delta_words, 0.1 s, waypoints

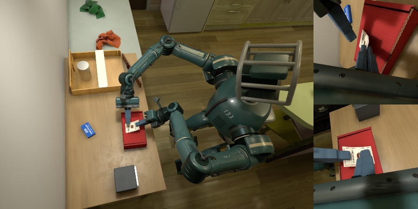R -19 902 392, 9 64 -76, -99 0 -11, 0. L 34 913 383, -76 64 -11, 63 77 10, 0. Base. Camera 1817, 12 87 48, 99 -14 0

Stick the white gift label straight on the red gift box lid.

R right 2 down 25 near 8 cw 1 open 1 L right 4 down 10 away 1 close 1 B500500500
